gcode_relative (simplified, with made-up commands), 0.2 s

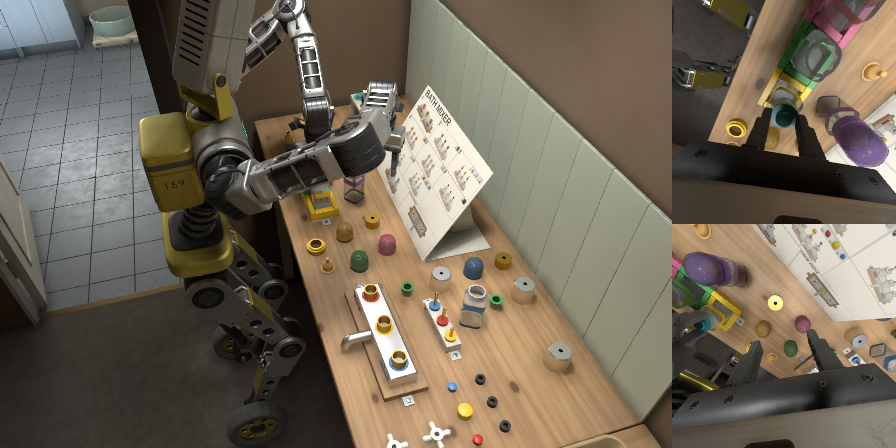R 420 -100 221, 0 0 -100, 82 -58 0, 62. L 297 26 129, 0 0 -100, 95 31 0, 34. Base. Camera 24 -1117 1076, 19 70 -69, 96 -29 -3

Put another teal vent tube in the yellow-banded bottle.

T2 G91 G1 X0.1 Y0.5 Z9.3
